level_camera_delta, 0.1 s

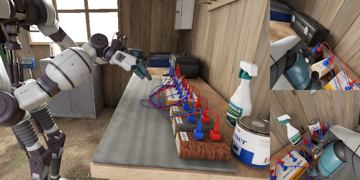R 47 188 731, 67 68 30, 42 0 -91, 23, tips 21 28 153, 23 88 155, 9 55 93. L 89 200 1144, 71 57 -41, -50 0 -86, 16, tips 24 -33 134, 25 -84 136, 8 -54 93. Base. Camera 377, 0 33 94, 100 0 0

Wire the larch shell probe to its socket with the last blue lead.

done
